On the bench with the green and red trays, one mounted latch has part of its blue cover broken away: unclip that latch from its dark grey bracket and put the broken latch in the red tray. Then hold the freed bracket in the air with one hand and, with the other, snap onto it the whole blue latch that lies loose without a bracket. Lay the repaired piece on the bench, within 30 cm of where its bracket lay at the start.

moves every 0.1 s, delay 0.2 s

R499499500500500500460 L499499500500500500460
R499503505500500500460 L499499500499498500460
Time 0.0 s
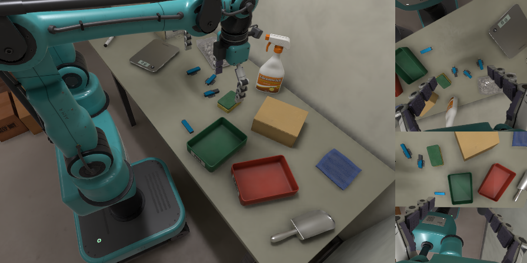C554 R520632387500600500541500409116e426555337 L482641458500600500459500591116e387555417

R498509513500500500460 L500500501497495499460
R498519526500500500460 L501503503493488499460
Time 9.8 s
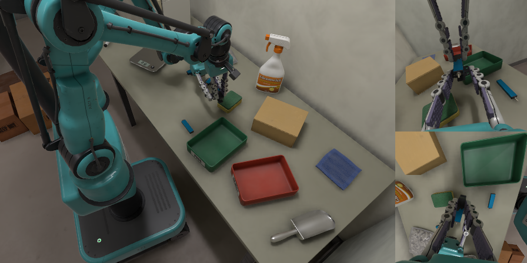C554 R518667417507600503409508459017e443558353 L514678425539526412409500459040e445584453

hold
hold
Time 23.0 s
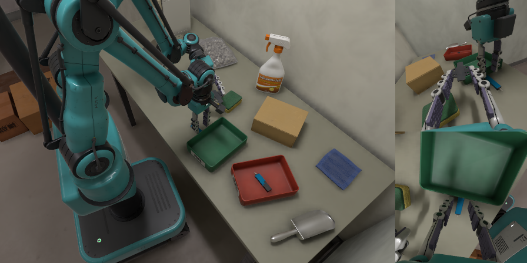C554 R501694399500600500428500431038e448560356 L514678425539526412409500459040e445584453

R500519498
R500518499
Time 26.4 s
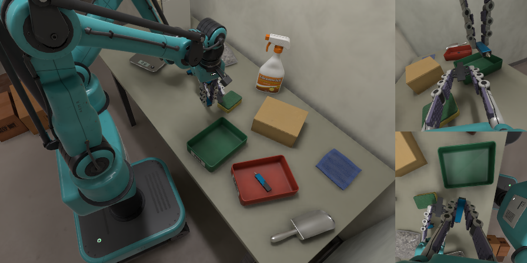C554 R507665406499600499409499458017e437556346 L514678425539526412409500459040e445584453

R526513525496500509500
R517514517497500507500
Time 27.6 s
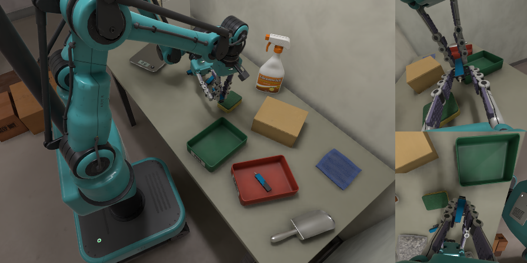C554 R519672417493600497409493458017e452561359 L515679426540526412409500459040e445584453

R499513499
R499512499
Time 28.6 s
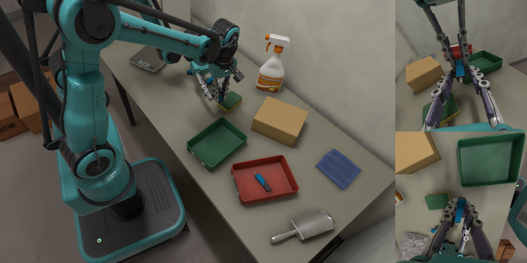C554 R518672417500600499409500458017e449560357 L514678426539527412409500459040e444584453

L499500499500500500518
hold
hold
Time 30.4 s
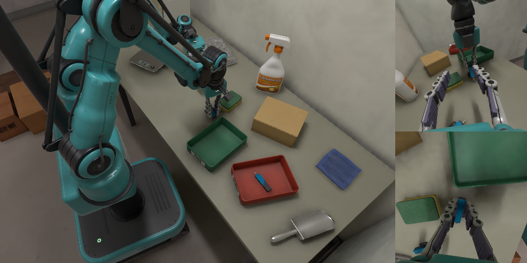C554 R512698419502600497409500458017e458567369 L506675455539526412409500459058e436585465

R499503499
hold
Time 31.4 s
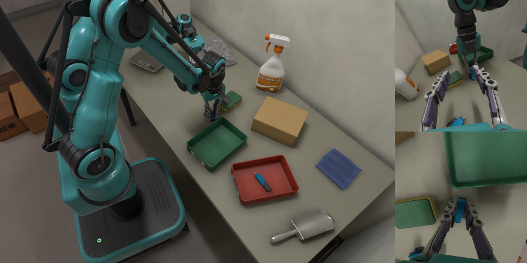C554 R512702419501600497409500458017e461569371 L506675456539526412409500459058e436585466

hold
hold
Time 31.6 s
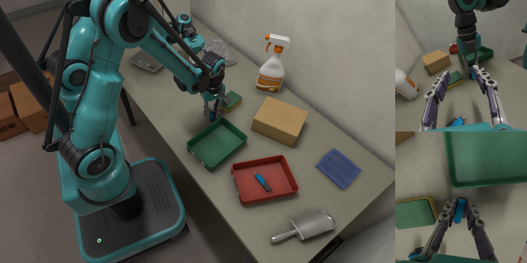C554 R512702418502600497409500458033e461570371 L506675456539526412409500459058e436585466

R500492499
R500482499
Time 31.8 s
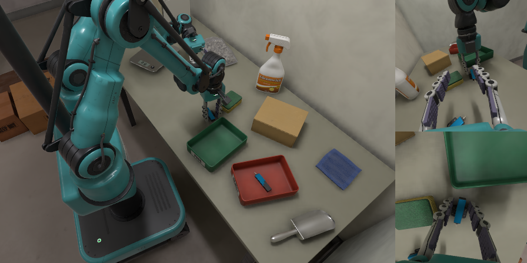C554 R512702419502600496409500458038e461570372 L506675456539526412409500459058e436585466

R500468499
R499454499
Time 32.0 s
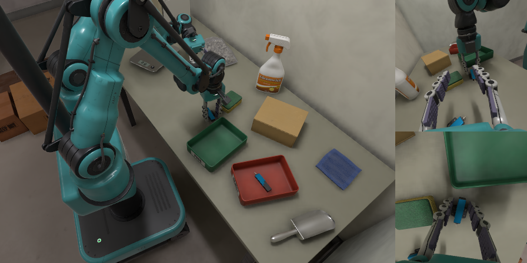C554 R512702419502600496409500458038e460569371 L506675456539526412409500459058e436585466

R499448499
R499452499
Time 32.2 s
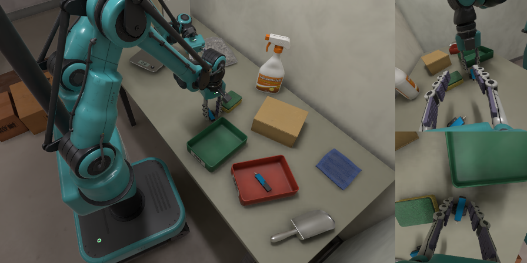C554 R512699419502600496409500458038e459568370 L506675456539526412409500459058e436585466

R499464499
hold
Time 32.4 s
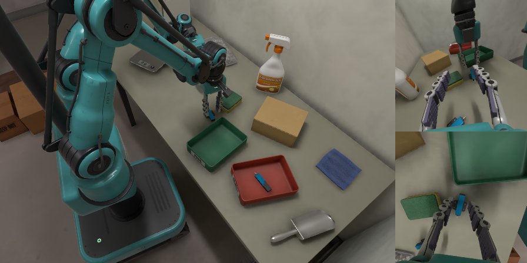C554 R512691419502600496409500458038e455565366 L506675456539526412409500459058e436585466

R500489499
hold
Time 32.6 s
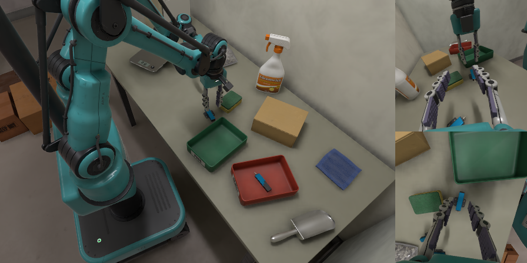C554 R512685419502600496409500458038e451562362 L506675456539526412409500459058e436585466

hold
hold
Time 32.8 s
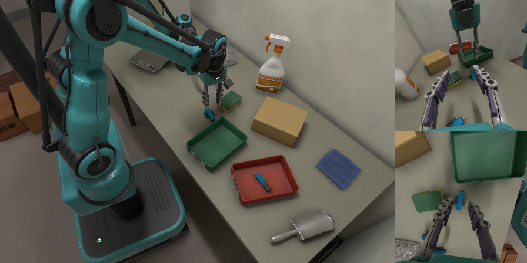C554 R512683419502600496409500458038e450562361 L506675456539526412409500459058e436585466

hold
hold
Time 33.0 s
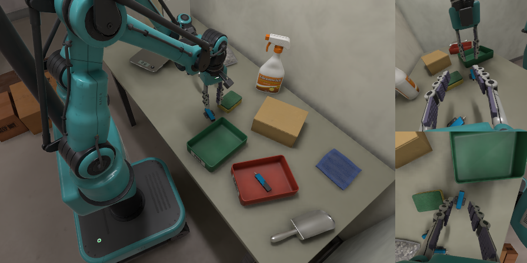C554 R512682419502600496409500458038e450562361 L506675456539526412409500459058e436585466

hold
hold
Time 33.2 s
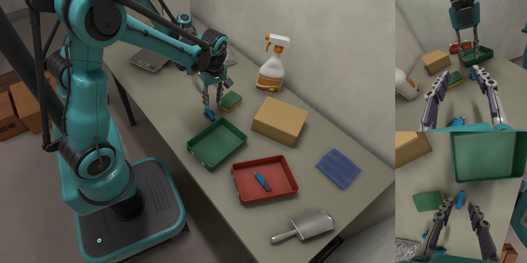C554 R512682419502600496409500458038e450562361 L506675456539526412409500459058e436585466

hold
hold
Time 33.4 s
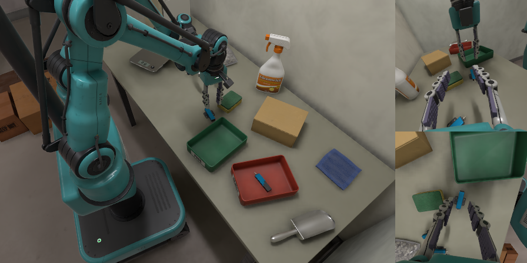C554 R512682419502600496409500458038e450562361 L506675456539526412409500459058e436585466

hold
hold
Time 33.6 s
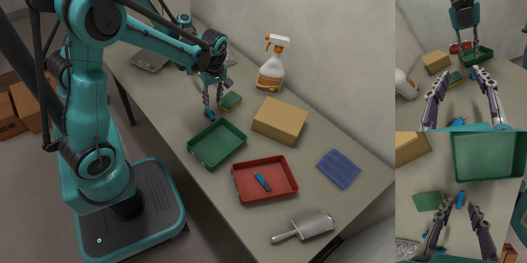C554 R512682419502600496409500458038e450562361 L506675456539526412409500459058e436585466

done
